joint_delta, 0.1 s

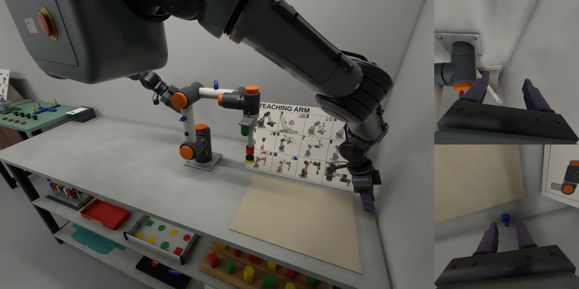R joints 39 45 -65 46 -46 -37 158, 472 -575 32, 5 -42 -91, 99 12 0, 38. L joints 3 57 -24 105 -41 -3 16, 460 247 210, 44 -61 -66, 90 30 32, 72. Torso joints 612. Base. Camera -239 -515 585, 67 55 -51, 61 -79 -5

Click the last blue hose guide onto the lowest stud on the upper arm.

R492478509452535513460500 B500500500
